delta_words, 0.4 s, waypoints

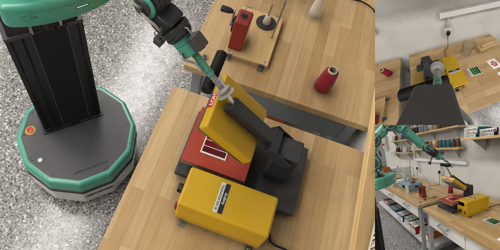R 156 802 539, 66 60 -45, -56 0 -83, 40. Camera 1206, 7 87 49, 100 -8 0

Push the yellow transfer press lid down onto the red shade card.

R left 13 down 17 away 4 tipaway 0
